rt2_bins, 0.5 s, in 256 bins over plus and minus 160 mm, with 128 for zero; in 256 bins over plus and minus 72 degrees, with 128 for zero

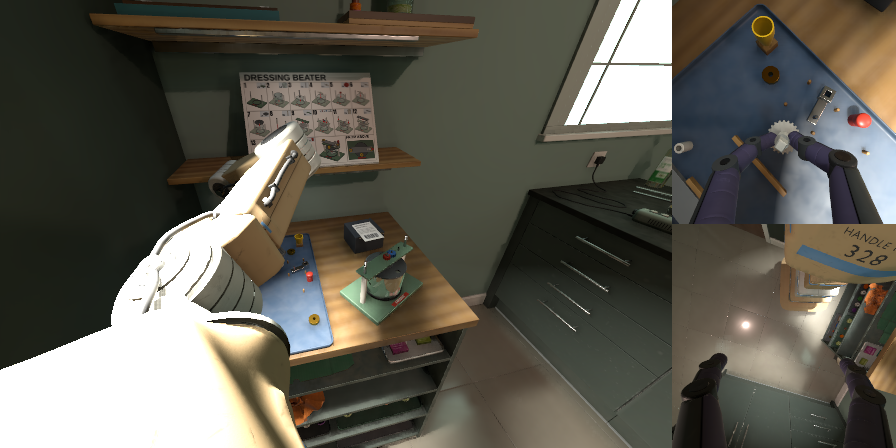R 255 -202 426, 0 0 -100, 0 100 0, 126, tips 0 -74 146, 0 74 147. L 193 718 71, 28 19 -94, 53 -85 -1, 10, tips 0 12 145, 0 -15 146. Base. Head 61 31. Camera 61 82 567, 42 75 -52, 87 -49 0

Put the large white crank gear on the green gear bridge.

0 129 128 128 128 128 128 0 128 128 128 128 128 128 208 73 167 128 127 137 255 128 128 128 128 128 128 128 128 128 128 128
